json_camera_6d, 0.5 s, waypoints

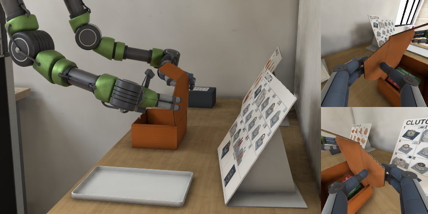R 39 -13 1454, 78 13 61, 60 15 -79, 25, tips 0 -23 145, 12 20 146, -12 19 147. L 96 -81 1735, 52 45 -73, -85 16 -51, 22, tips 0 20 145, 12 -19 147, -12 -19 146. Base. Camera 1367, -1 -97 -23
{"right": {"position": [0.039, -0.013, 1.454], "rotation": [0.195, -0.980, -0.037, 0.596, 0.148, -0.789], "gripper": 0.025, "thumb": [0.000, -0.023, 0.145], "index": [0.012, 0.020, 0.146], "middle": [-0.012, 0.019, 0.147]}, "left": {"position": [0.096, -0.081, 1.735], "rotation": [0.112, -0.877, -0.467, -0.848, 0.161, -0.506], "gripper": 0.022, "thumb": [0.000, 0.020, 0.145], "index": [0.012, -0.019, 0.147], "middle": [-0.012, -0.019, 0.146]}, "base": [0.000, 0.000, 0.000]}

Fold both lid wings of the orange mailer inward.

{"right": {"position": [0.038, -0.014, 1.454], "rotation": [0.195, -0.980, -0.037, 0.596, 0.148, -0.789], "gripper": 0.009, "thumb": [0.000, -0.015, 0.145], "index": [0.012, 0.011, 0.146], "middle": [-0.012, 0.010, 0.147]}, "left": {"position": [0.096, -0.081, 1.735], "rotation": [0.112, -0.877, -0.467, -0.848, 0.161, -0.506], "gripper": 0.005, "thumb": [0.000, 0.011, 0.145], "index": [0.012, -0.009, 0.147], "middle": [-0.012, -0.010, 0.146]}, "base": [0.000, 0.000, 0.001]}
